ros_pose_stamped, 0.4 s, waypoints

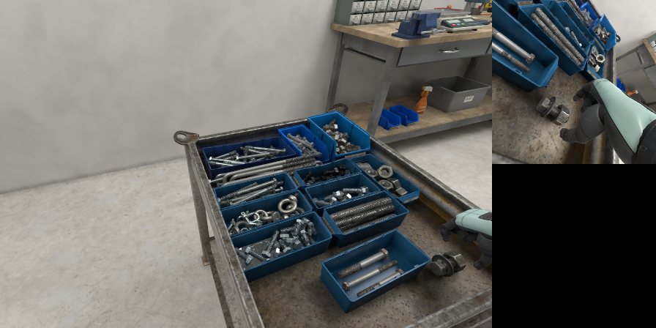R 601 59 67, 0 -14 -99, 100 0 0, 41, tips 15 8 125, 16 84 125, 6 43 74, -10 40 66, -21 39 59. Camera 404 643 589, 77 -26 -59, -33 -94 -1
pose: {position: {x: 0.6014, y: 0.0585, z: 0.0667}, orientation: {x: 0.706, y: 0.704, z: -0.051, w: 0.050}}
gripper: {position: 0.0412}
thumb: {thumb_x: 0.0153, thumb_y: 0.0076, thumb_z: 0.1246}
index: {index_x: 0.0155, index_y: 0.0841, index_z: 0.1254}
middle: {middle_x: 0.0061, middle_y: 0.0435, middle_z: 0.0739}
ring: {ring_x: -0.0101, ring_y: 0.0404, ring_z: 0.0658}
little: {little_x: -0.0213, little_y: 0.0390, little_z: 0.0594}

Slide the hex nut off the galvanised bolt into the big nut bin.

pose: {position: {x: 0.5999, y: 0.0604, z: 0.0325}, orientation: {x: 0.707, y: 0.704, z: -0.050, w: 0.051}}
gripper: {position: 0.0327}
thumb: {thumb_x: 0.0153, thumb_y: 0.0128, thumb_z: 0.1246}
index: {index_x: 0.0155, index_y: 0.0758, index_z: 0.1254}
middle: {middle_x: 0.0062, middle_y: 0.0435, middle_z: 0.0740}
ring: {ring_x: -0.0101, ring_y: 0.0404, ring_z: 0.0657}
little: {little_x: -0.0212, little_y: 0.0393, little_z: 0.0593}
